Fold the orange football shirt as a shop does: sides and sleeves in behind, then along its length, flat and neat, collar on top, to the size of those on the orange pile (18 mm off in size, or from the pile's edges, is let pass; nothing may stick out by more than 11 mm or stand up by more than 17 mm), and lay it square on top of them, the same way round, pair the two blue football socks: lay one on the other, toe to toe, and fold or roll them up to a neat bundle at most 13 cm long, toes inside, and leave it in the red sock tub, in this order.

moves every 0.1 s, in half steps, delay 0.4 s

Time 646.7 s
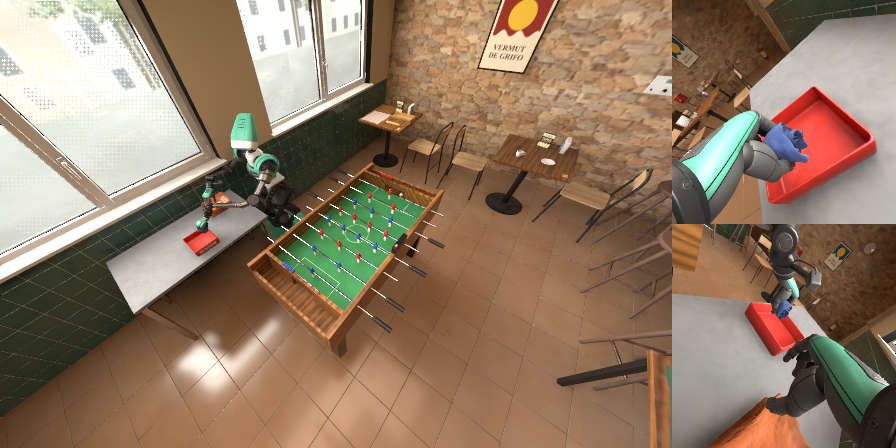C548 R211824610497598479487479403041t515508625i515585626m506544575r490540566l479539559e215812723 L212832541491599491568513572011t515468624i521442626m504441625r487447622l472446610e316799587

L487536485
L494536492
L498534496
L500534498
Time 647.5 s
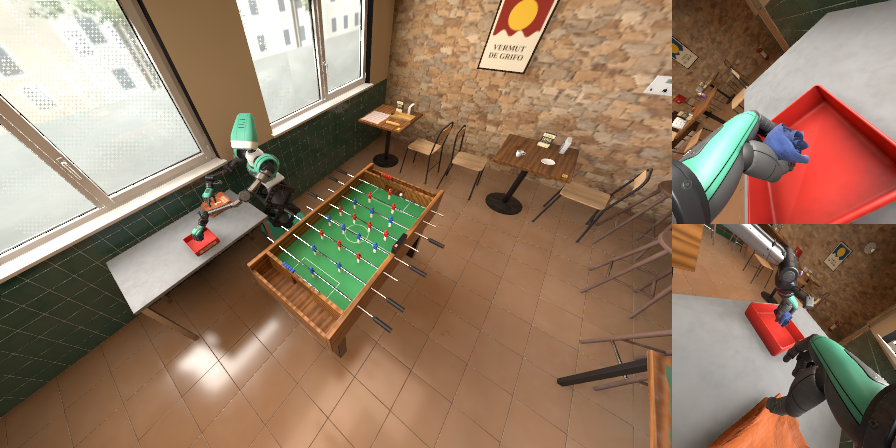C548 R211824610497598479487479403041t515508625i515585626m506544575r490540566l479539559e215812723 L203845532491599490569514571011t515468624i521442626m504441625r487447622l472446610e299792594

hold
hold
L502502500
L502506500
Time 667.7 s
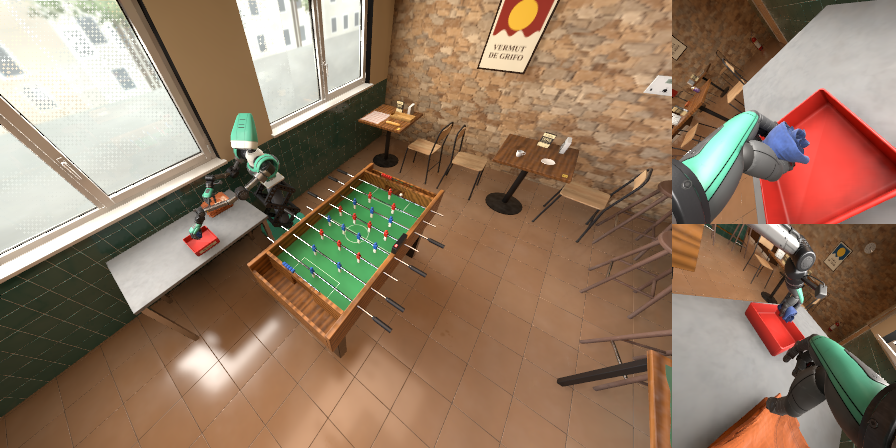C548 R211824610497598479487479403041t515508625i515585626m506544575r490540566l479539559e222819719 L204835533497600496569505572013t515467625i521438626m504440625r487444622l472443609e294793600

L532494536e549540490
L538492540e553536491
L542496544e555534491
L544496546
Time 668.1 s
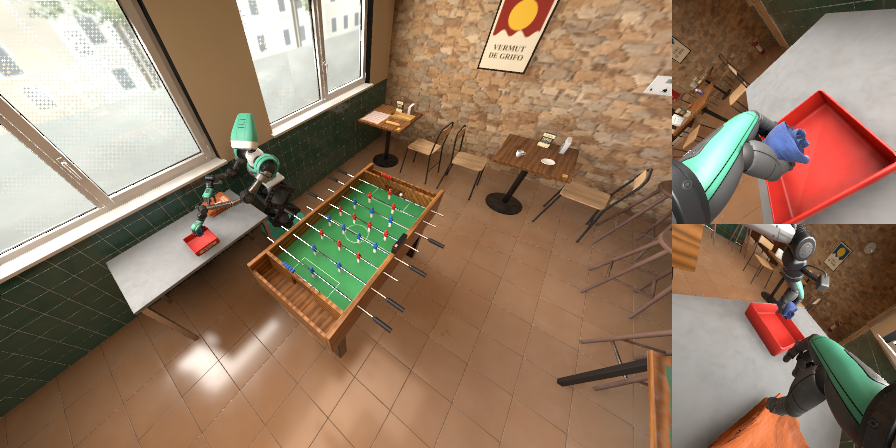C548 R211824610497598479487479403041t515508625i515585626m506544575r490540566l479539559e222819719 L209832537495600495569507572013t515467625i521438626m504440625r487444622l472443609e301803600

L546498546
L546498544500502498500
L546500544
L546502544502500498500
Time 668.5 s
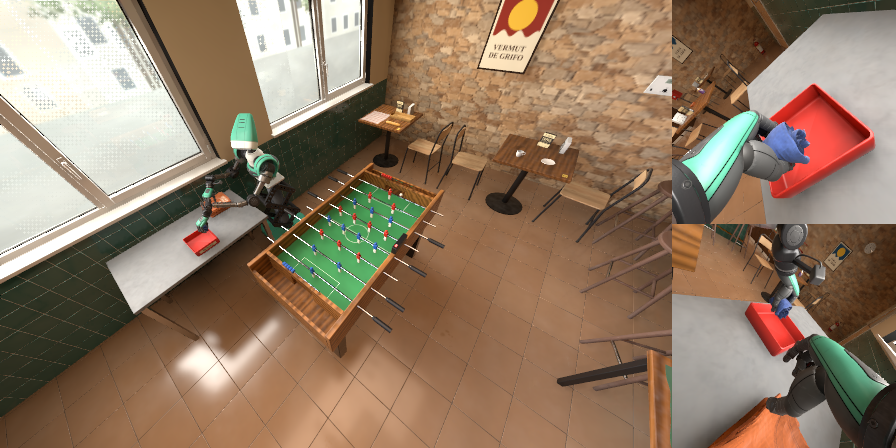C548 R211824610497598479487479403041t515508625i515585626m506544575r490540566l479539559e222819719 L217831545495600495569507572013t515467625i521438626m504440625r487444622l472443609e313811599

L548506542
L548508542502500498500
L548512542502500496500
L548514542
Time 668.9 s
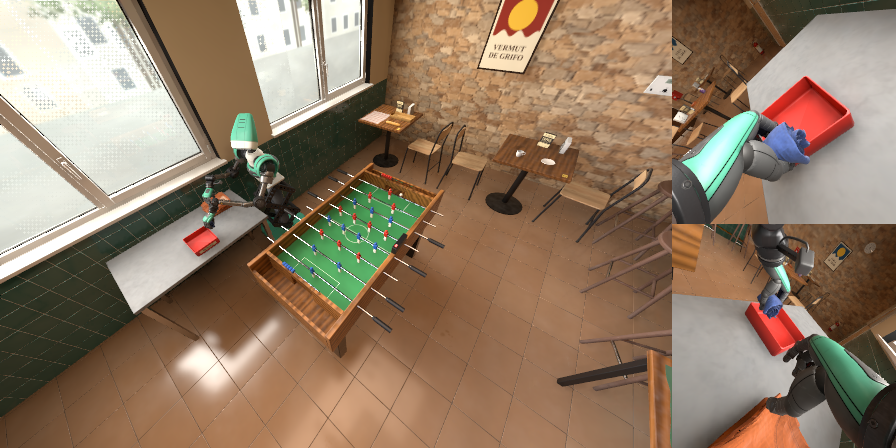C548 R211824610497598479487479403041t515508625i515585626m506544575r490540566l479539559e222819719 L227831555495600495569507572013t515467625i521438626m504440625r487444622l472443609e322819602

L546514542502500498500
L546516542
L544518542504502498500
L542520540
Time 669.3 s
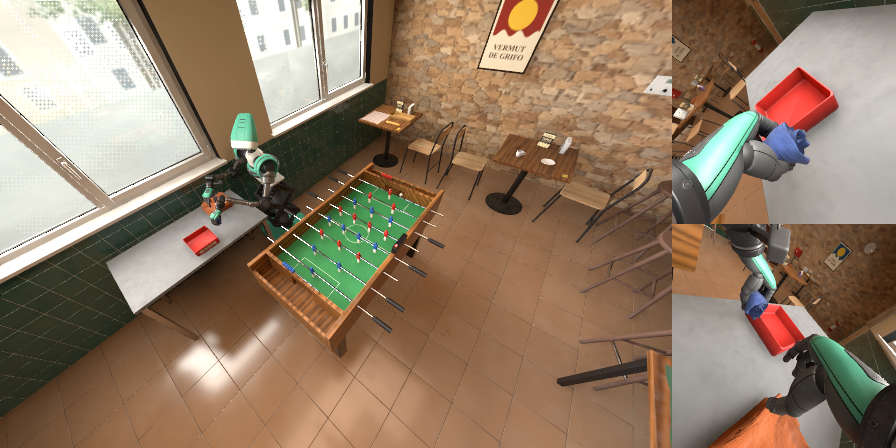C548 R211824610497598479487479403041t515508625i515585626m506544575r490540566l479539559e222819719 L236833563496600495569506572013t515467625i521438626m504440625r487444622l472443609e330823604

L540520538502500498500
L540520538
L540522538502500498500
L538526536e547502516
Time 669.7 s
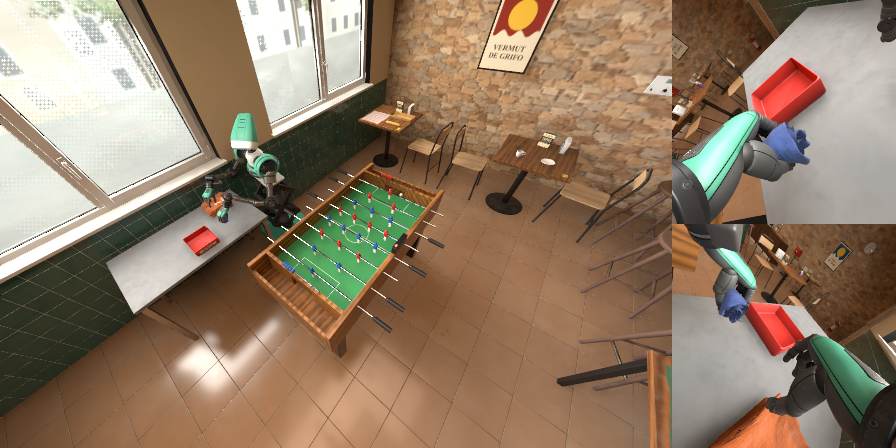C548 R211824610497598479487479403041t515508625i515585626m506544575r490540566l479539559e222819719 L245837573497600497569504572013t515467625i521438626m504440625r487444622l472443609e340827609

L534528532502500498500
L529528527
L517528519
L511530513500500498500
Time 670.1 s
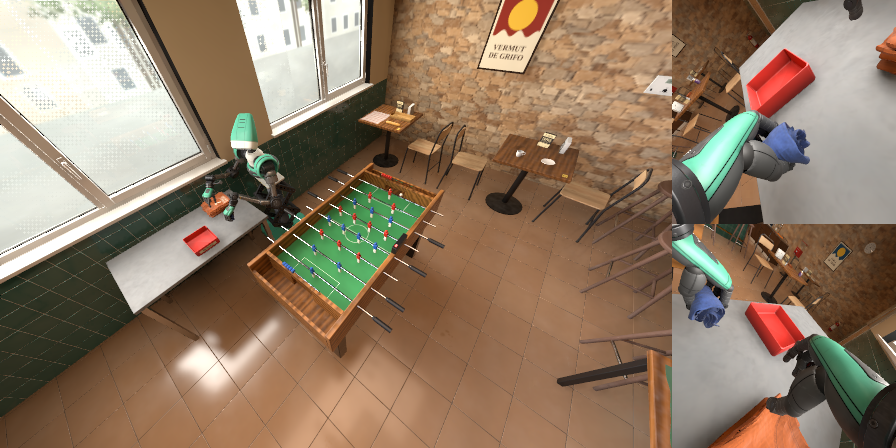C548 R211824610497598479487479403041t515508625i515585626m506544575r490540566l479539559e222819719 L255842582498600498569503572013t515467625i521438626m504440625r487444622l472443609e352829615

L506530506
L504532504
L502528502
L502524502
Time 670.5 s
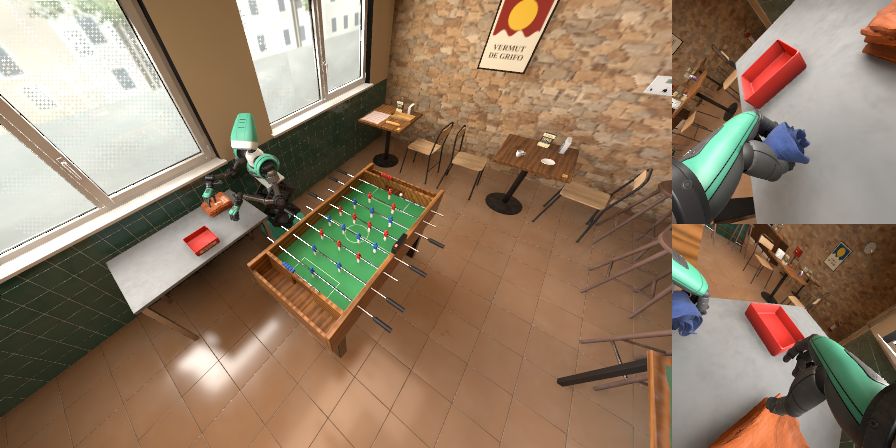C548 R211824610497598479487479403041t515508625i515585626m506544575r490540566l479539559e222819719 L260848587498600499569502572013t515467625i521438626m504440625r487444622l472443609e359830618

L500514500
L500504500
hold
hold
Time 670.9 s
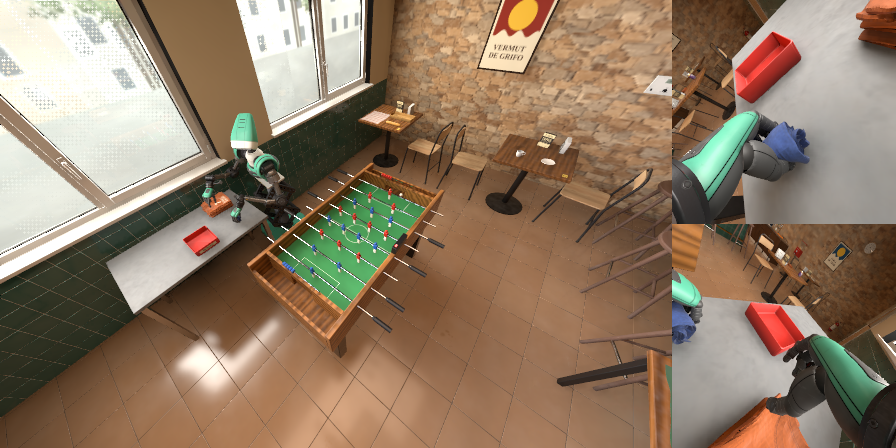C548 R211824610497598479487479403041t515508625i515585626m506544575r490540566l479539559e222819719 L261855588499600499569502572013t515467625i521438626m504440625r487444622l472443609e361830620

hold
Lt500501501i500499501m500498501r500498500l500498501
Lt499516503i500484503m500483503r500486503l498484502
Lt499533501i500469502m500467502r500464502l498465499
Lt500537498i500465498m500464499r501461500l500462494
Lt501527497i500475497l502476495
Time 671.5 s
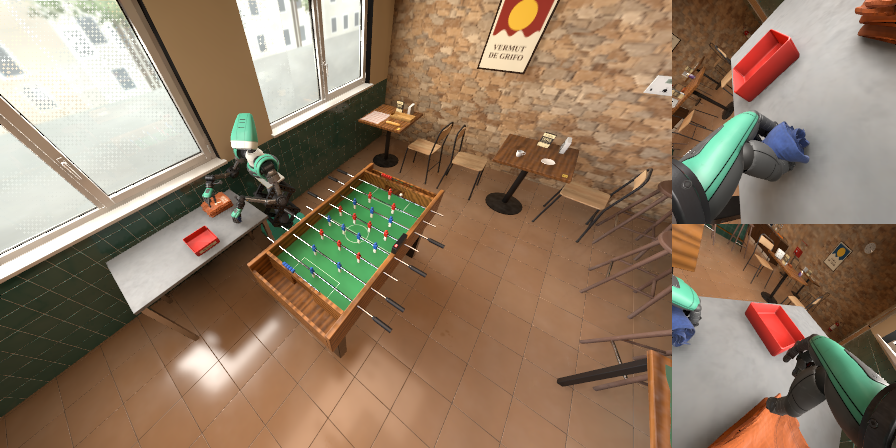C548 R211824610497598479487479403041t515508625i515585626m506544575r490540566l479539559e222819719 L261856588499600499569502572014t515468625i521438626m504440625r487444622l472442610e361830620

Lm500487497r501486497l503488495
Lm500495499r500492498
Lt500501500l500496498
hold
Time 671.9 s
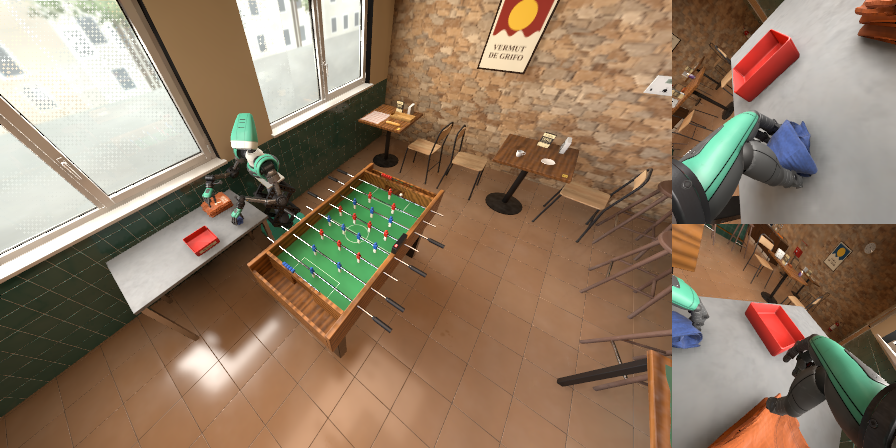C548 R211824610497598479487479403041t515508625i515585626m506544575r490540566l479539559e222819719 L261856588499600499569502572085t515504625i521404627m504403626r488405624l471404607e361830620

hold
hold
hold
hold
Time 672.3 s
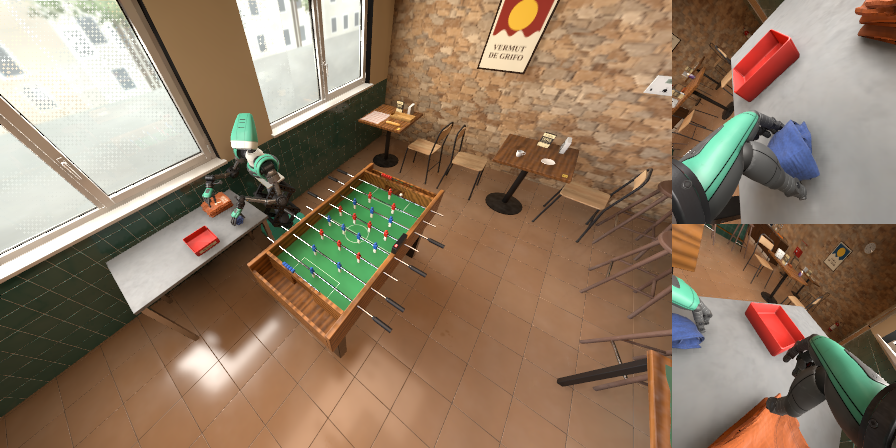C548 R211824610497598479487479403041t515508625i515585626m506544575r490540566l479539559e222819719 L261856588499600499569502572094t515508624i521400626m504398625r488397622l472399604e361830620

hold
L500498500
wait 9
L500492500
L500482500
L502476500502500500500
L502472500
L502470502
L502472504
L506474506
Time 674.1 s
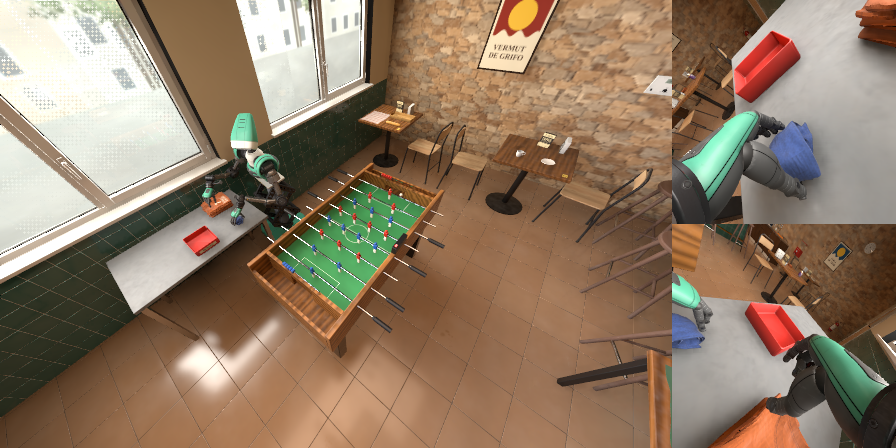C548 R211824610497598479487479403041t515508625i515585626m506544575r490540566l479539559e222819719 L261853587499600499569502572094t515508624i521400626m504398625r488397622l472399604e360830620

L510474508500498500500
L511480511
L509486510500498500500
hold
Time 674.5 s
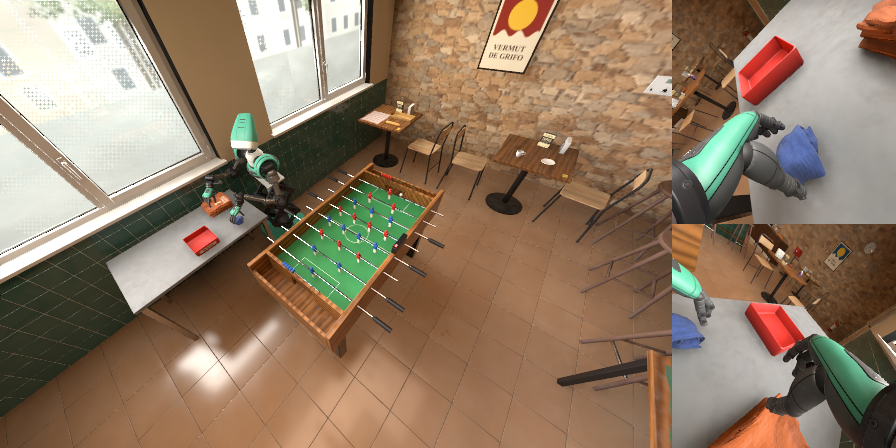C548 R211824610497598479487479403041t515508625i515585626m506544575r490540566l479539559e222819719 L262848588499600499569501572094t515508624i521400626m504398625r488397622l472399604e359830619

hold
L500500500
hold
Lt500497500m500503500r500502500l500499500
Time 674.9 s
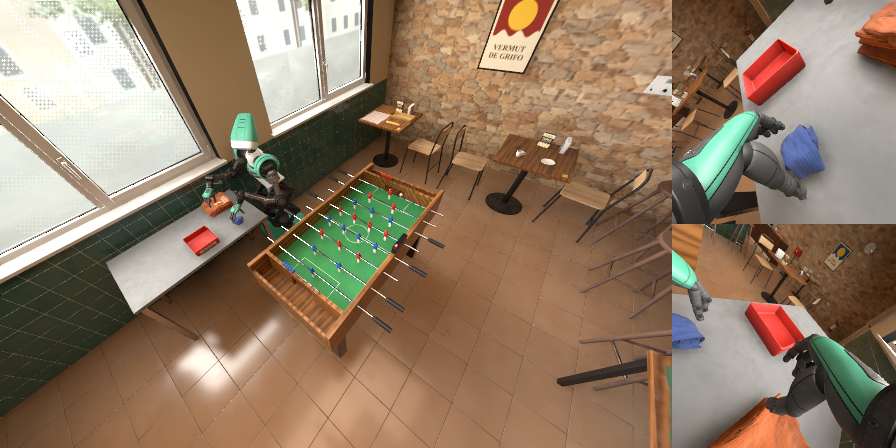C548 R211824610497598479487479403041t515508625i515585626m506544575r490540566l479539559e222819719 L264844590499600499568501573094t515508624i521400626m504398625r488397622l472399604e360830619

L500500500500498500500t500492500i500505499m500508500r500508500l500503502
L498504500t500488500i500508499m500512500r500512500l501507504
L498506500502498498500t500489500i500509499m500512500r500511500l501510504
L498508500502496498500t500489500i500509500m500512500r500511500l501510504
L498508500502496498500t500488500i500512500m500512500r500512500l500511502
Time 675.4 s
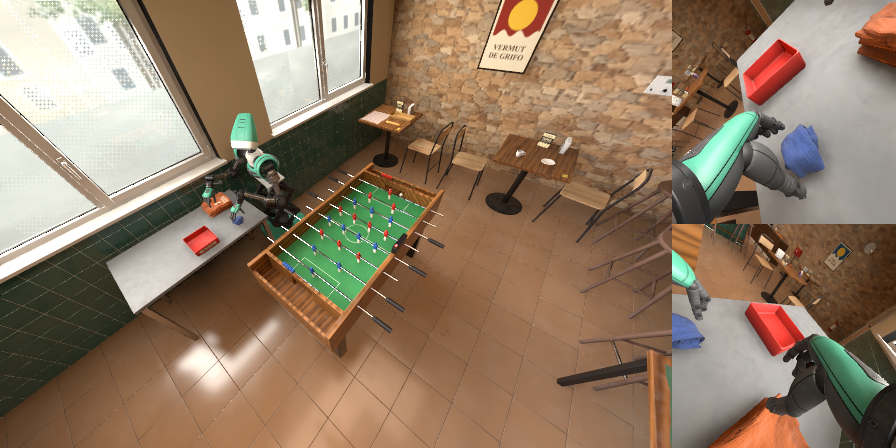C548 R211824610497598479487479403041t515508625i515585626m506544575r490540566l479539559e222819719 L264844590499600499568501574089t515505625i521400626m504401625r488400622l472399604e360830619

L498510502502496498500t500488500i500512500m500512500r500512500l499511500
L498510502t500489500i500511500m500512500r500512500
L498512500500498498500t500491500i500512500m500511500r500512500l500509499
L500512500t500491500i500511500m500505500r500505500l500505500
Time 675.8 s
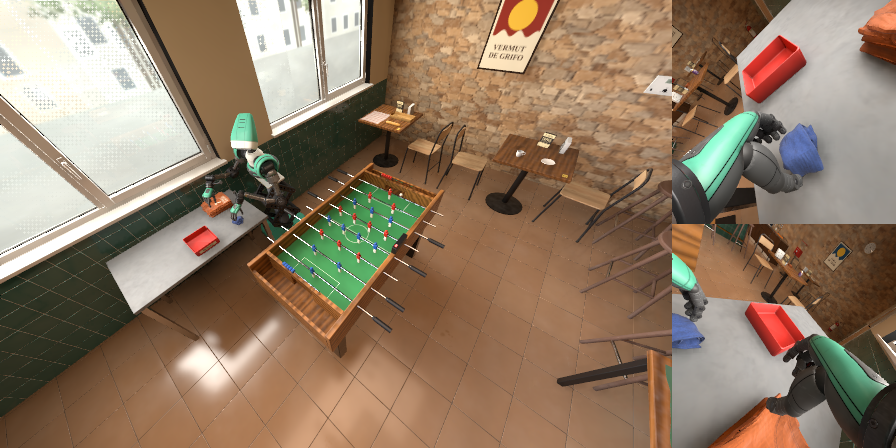C548 R211824610497598479487479403041t515508625i515585626m506544575r490540566l479539559e222819719 L263846590500600501566499575060t515491625i521414626m504417625r488415622l473413610e359830619

L500512500t500498500i500505500m500504500r500505500l500506500
L500512500502500500500t500497500i500503500l500504500
L500512500t500498499i500502499r500507500l500508500
L500512500500498500500t500491498i500505499m500503499r500506500l500507500
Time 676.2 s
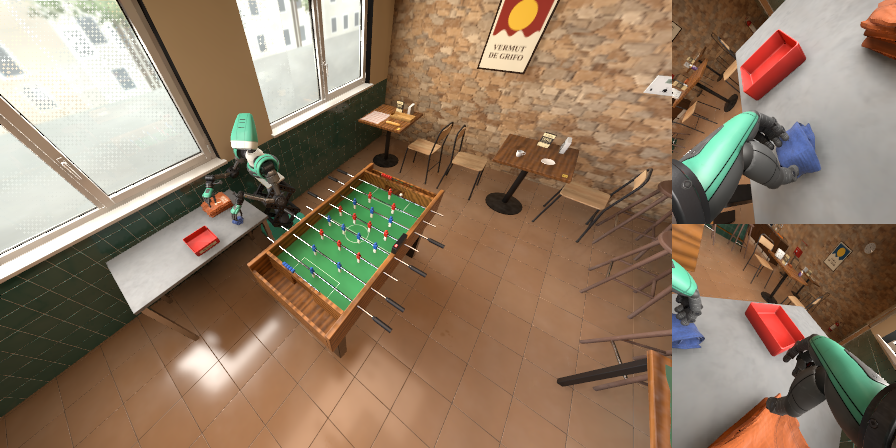C548 R211824610497598479487479403041t515508625i515585626m506544575r490540566l479539559e222819719 L263848590501600501565498576037t515480625i521427626m504429625r488428622l473424609e358830620

L500510500500498498500t500499500i500501500m500501500r500501500l500502500
L500510500t500496499i500502500m500501499r500502500l500502500
L500508500t500493498i500504499m500502499r500502500l500502500
L500508500t500494499i500504500m500502500l500503500
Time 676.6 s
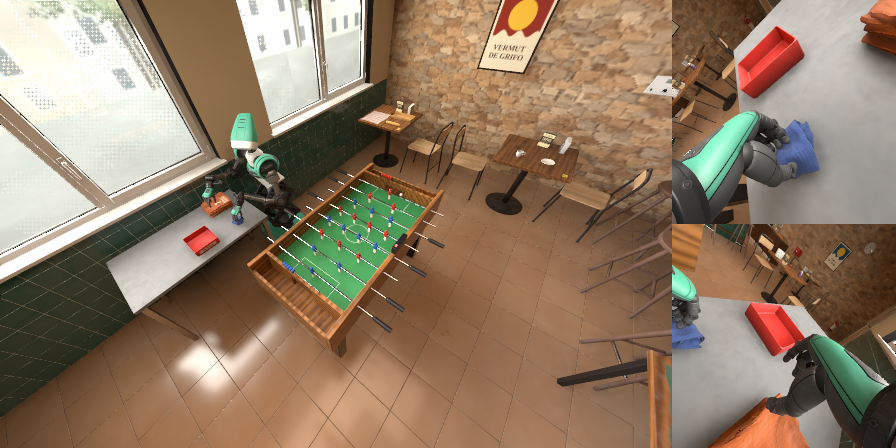C548 R211824610497598479487479403041t515508625i515585626m506544575r490540566l479539559e222819719 L263850590501600502565498576028t515475624i521432625m504431625r488433622l472431609e358831621

L500506500t500498500i500501500r500502500
Lt500502501r500502500l500502500
Lm500501500r500503500l500502500
Lt500502501
